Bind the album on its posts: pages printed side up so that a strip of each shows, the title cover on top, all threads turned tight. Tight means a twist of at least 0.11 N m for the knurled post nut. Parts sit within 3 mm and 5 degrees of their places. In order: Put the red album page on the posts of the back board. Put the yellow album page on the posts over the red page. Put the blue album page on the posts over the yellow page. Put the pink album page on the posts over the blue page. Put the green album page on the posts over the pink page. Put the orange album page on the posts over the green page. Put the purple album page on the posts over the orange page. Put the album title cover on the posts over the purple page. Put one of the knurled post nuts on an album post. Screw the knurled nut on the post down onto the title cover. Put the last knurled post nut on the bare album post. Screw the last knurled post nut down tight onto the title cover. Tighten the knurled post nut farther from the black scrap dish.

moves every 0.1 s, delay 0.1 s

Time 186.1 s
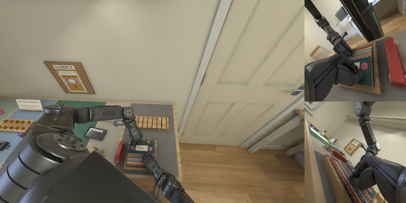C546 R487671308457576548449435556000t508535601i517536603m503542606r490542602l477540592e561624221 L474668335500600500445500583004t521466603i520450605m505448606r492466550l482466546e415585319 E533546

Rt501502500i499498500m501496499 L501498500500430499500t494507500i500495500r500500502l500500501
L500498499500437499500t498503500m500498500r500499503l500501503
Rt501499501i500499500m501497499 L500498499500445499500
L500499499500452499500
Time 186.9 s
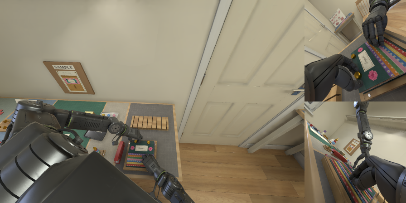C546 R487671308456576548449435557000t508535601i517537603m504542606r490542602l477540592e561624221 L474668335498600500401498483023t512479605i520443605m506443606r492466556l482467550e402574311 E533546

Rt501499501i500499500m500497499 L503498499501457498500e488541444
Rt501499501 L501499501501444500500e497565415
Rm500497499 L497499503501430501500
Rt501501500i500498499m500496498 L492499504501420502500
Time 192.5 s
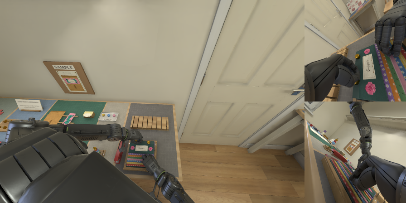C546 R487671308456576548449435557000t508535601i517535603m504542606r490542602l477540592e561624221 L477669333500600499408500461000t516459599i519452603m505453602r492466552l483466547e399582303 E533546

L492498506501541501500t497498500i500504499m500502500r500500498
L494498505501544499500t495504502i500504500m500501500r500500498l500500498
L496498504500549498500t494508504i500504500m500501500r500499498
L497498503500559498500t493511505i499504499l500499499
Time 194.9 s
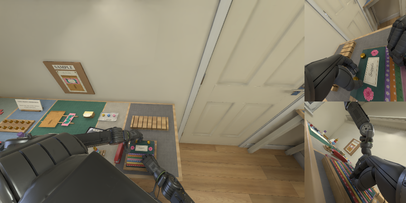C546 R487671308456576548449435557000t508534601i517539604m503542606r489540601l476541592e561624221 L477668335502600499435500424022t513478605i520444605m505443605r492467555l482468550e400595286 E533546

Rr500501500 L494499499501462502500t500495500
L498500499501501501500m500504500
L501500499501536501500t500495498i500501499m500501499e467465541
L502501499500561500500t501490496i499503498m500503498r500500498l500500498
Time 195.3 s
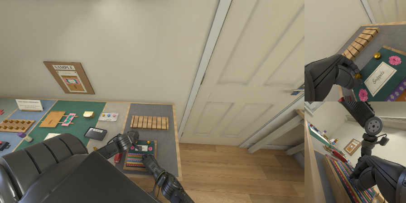C546 R487671308456576548449435556000t508534601i517539604m503542606r490541601l477539592e560624222 L474668336500600500480500402015t513475605i520448605m505447605r492467555l482468550e411609267 E533546

Rr500501500 L502501498499574500500t501489496
L499500500499569500500t501486496i499504499m500504499r500500497l501500498
Rt500498502 L496498502499557500500t501481493i499506498m500508497l501500498e496431585
L493497504500546500500t501481492i499506498r500500498e507446565
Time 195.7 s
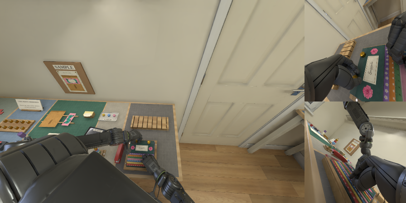C546 R487671308457576548449435557000t508534601i517539604m503542606r490542601l477539592e561624221 L477669334500600500422500438008t514470603i519451604m505449603r492467553l482468548e399590293 E533546

Rr500501500 L493497505500541500500t499485494i500505499r500500498l500500498
Rt499497501 L492498506501540500500t498492497m500504499r500500498l500500498
L493498506501541500500t497497499i500504499m500503499r500500498
L496498505501543499500t495502502i499505499m500503500r500500498l500499498
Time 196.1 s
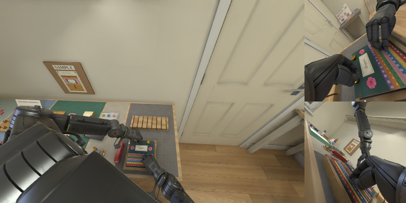C546 R487671308456576548449435557000t508535602i518540604m503542606r490543601l477539592e560624221 L475669334499600499402499482000t519458599i519451604m505451603r492467551l483467546e401576310 E533546

Rr500501500 L498498504500548499500t493507504i499504500m500502500r500499498
L499498504500558498500t492509504i500503499m500501500
L499498504500568499500t492510504i500504499l500499500
L499499505499576499500r499498501l500499501e539525522
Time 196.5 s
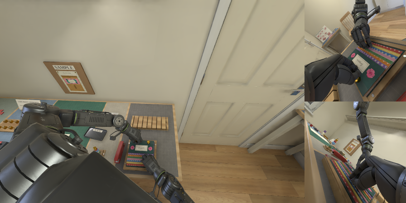C546 R487671308456576548449435556000t508535601i518540604m503542606r490543601l477539592e560624222 L475669335499600500405499530000t521456600i520449606m506450605r492466549l482466544e405579314 E533546

Rt500499501i500498499m501498498r500501500l500504500 L500499505499575499500t492510504i500503500m500501500r499499502l500500502e543521525
Rt500500501m501497498 L501498506499555500500t492510504
Rt500501500i500497499l500504500 L502498506499533500500t492511504r500500502l500501502
Rt500502499i499497499 Lr500500502l500501502
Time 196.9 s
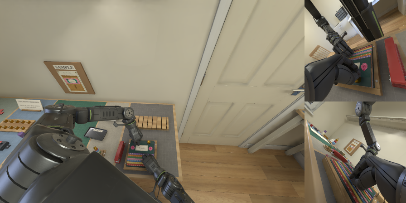C546 R487671308457576548449435557000t508535601i518539604m503542606r490544601l477542592e561624222 L474668334500600500451500587000t521458600i521449606m506450605r491465550l482466545e416585320 E533546

Rt500502499 L503499504r500501502
Rt500499500i499499499m500495498l500497500 Li499502499r500501502l501500502
Rt500497501r500501500l500496500
Rm500496499 L504499503500495499500t492508503r500500501
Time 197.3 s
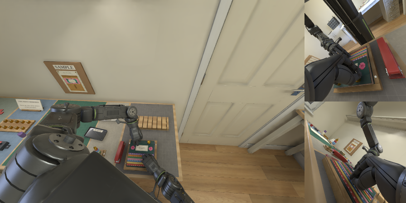C546 R487671308457576548449435557000t508535601i517538604m503542606r490544601l477543592e561624222 L474668335500600500462500593000t521461601i520451606m506449605r492466553l482467548e419586321 E533546

Ri500499500 L504499502501473499500t492510503i500498500m499500500r500500501l500500501
L504499502501450499500t491512502i500494500m499497500r500500502l500500501
Rr500501500 L503499502500432500500t492513501i500492500m499496499l500500501
L502498501500426499500t492508500m500496500l500500501
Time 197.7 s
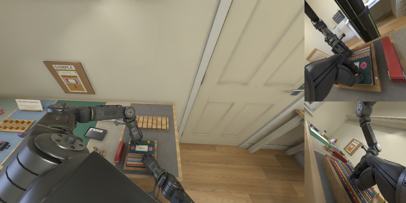C546 R487671308456576548449435556000t508534601i517539604m503542606r490545601l477540592e561624221 L474669335500600501444499583010t519471604i520449605m505447606r492466554l482467549e415585319 E533546

L501498500499432499500t495505499
Rm501496498 L500498499500442499500t498502500
Rr500501500 L500499500500450499500t500501500
L500499499500455499500t501499500
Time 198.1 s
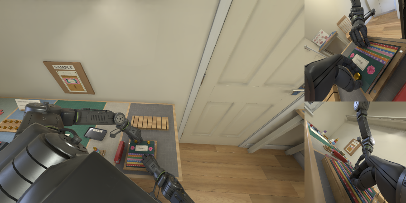C546 R487671308456576548449435556000t508534601i517538604m503542606r490546601l477540592e561624221 L475668335499600500403499524023t512479604i520443605m505444606r492466555l482467550e405578313 E533546

L502498498500459498500t501499500
L503498496500462498500e488507480
Rr500501500 L504498497500464498500e486520468
L502498499500463498500e486530457
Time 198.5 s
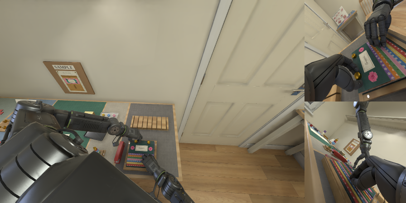C546 R487671308456576548449435557000t509534601i517539604m504542606r490547601l477540592e561624221 L474669335499600500402499479022t512478604i520443605m505443606r492466555l482467550e401575311 E533546

L502498501501453499500
L499499502501439500500e503571408
Rr500501500 L496499503502426501500
L492499503501420502500t500499500i500501500m500502499e548586390
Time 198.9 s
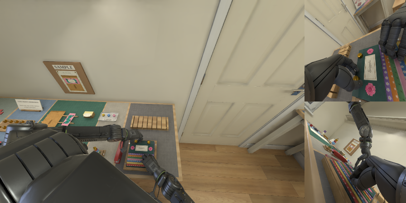C546 R487671308456576548449435557000t509534601i517539604m504542606r490548601l477540592e561624221 L477668334501600498421500439022t512478604i520443605m505443606r492466555l482467550e399588295 E533546

L491499502501436502500t500496500i500504500m500505499e550563419
L494499500m500505500
Rr500501500 L498500499501501501500t500496500i500504500
L501501499501536501500t500496499m500501499
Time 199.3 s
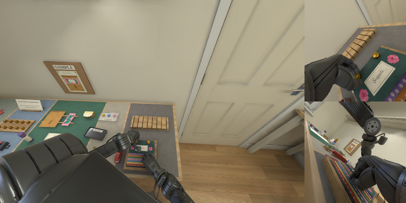C546 R487671308456576548449435556000t508534601i517538604m504542606r490549601l477540592e561624222 L475668336501600500479500402016t513476604i520446605m505447605r492466555l482467550e410609268 E533546

L502501499500561500500t501489497i499504499m500504498r500500498l500500498
L502501498499573500500t502483494i499507497m500507496
Rr500501500 L500500499499569500500t502481493i499507497m499509496r500500497l501500498
L496499501499558500500t502480492i499506497m499510495l501499498
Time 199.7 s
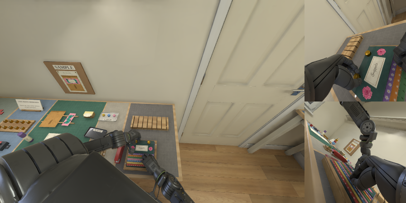C546 R487671308457576548449435556000t508534601i517538604m504542606r490550601l477540592e561624222 L476669335500600500436500423011t513473604i519451604m505448605r492466554l482467548e401596284 E533546

L494497504500547500500t499486494i500503499m499508497r500500498e507444568
L491498505500541500500t499492497i500504499m500506498r500500498l500500498e512459551
Rr500501500 L491498506501539501500t498495498i500504499m500504499r500500498l500500498e512475534
L492498506501541500500t497499500i499504499r500500498e511490521
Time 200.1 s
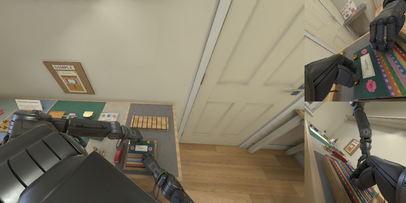C546 R487671308456576548449435556000t509534601i517538604m504542606r490550601l477540592e560624221 L476669334500600499404500472000t517460599i519452603m504453603r492466552l482466546e400578307 E533546

L495497505501543499500t495503502i499504499m500503499r500500498l500500498
L497498504500548498500t493509504i499503500m500503500r500499498
L497498504500558498500t493511505m500502500l500499499
L498498504500568499500t492512505i500503500m500501500
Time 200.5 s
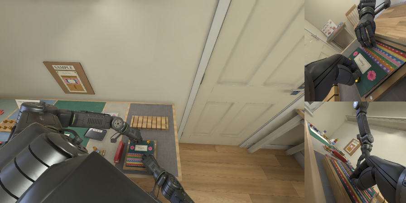C546 R486671308456576548449435556000t508534601i517538604m504542606r490551601l477540592e560624222 L474669335499600500401499516000t521456598i520449605m505451604r492466549l482466544e403577313 E533546

Rt499499501 L499498505500576499500t492513505i500502500r500499501l500500501e539525522
L500499505499569499500m500501500r500500501e540520523
Rt500499501 L501499506499529500500t492514505i500499500m500499500r500500503l501501502
L502499505499483500500t492517505i500496500m500496500r500501504l501502503
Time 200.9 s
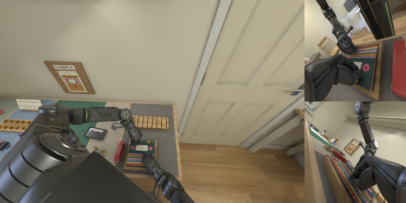C546 R487671308457576548449435556000t507534602i517538604m504542606r490551601l477540592e561624222 L474669335500600501437499578000t521459600i520450606m505450605r492465549l482466545e413584318 E533546

L503499504500446500500t491519505i500494500m500494500r500501503l500501505
L502499503500431499500t490517503m500494500r500500502
L502499502500434499500t490511500m500496500r500500502
L500498500500443499500t496504500m500499500
